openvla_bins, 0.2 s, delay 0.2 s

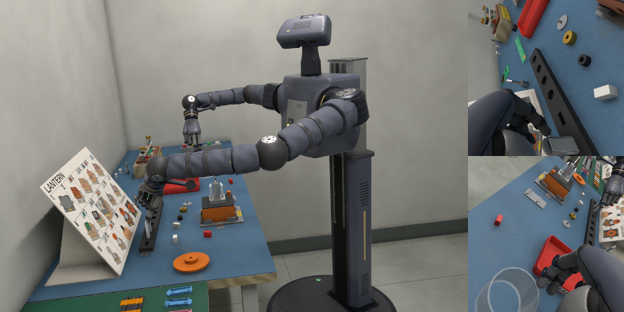R -159 -29 1829, 8 96 26, 9 25 -96, 30, tips 15 24 124, 23 69 125, 6 69 125, -10 40 66, -22 39 60. L -266 191 1292, -33 92 22, 8 26 -96, 16, tips 15 -25 124, 15 -68 125, 7 -44 74, -10 -40 66, -22 -39 60. Base. Camera 555, -9 -96 -26

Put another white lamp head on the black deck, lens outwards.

128 128 128 128 128 128 80 128 128 128 128 128 128 128 128 128 128 128 128 128 128 128 128 128 128 128 128 128 19 128 130 128 128 127 128 128 128 128 128 128 128 128 128 128 128 128 128
